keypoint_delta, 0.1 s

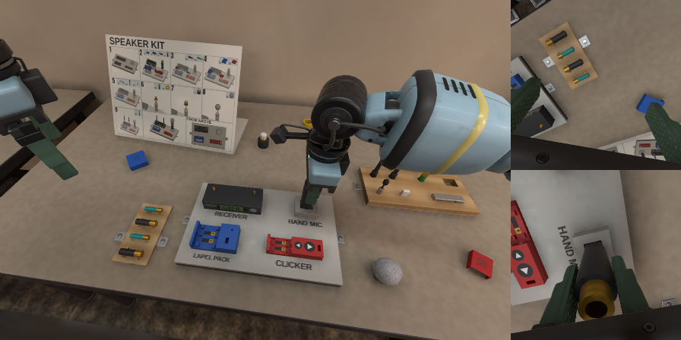R 120 384 280, -1 100 2, 13 -1 99, 34. L -319 241 258, 0 100 -1, -66 1 75, 110. Base. Camera 482, 0 75 66, 100 0 0

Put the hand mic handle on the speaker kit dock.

R500502500498500486502500514 L500500501 B500500500
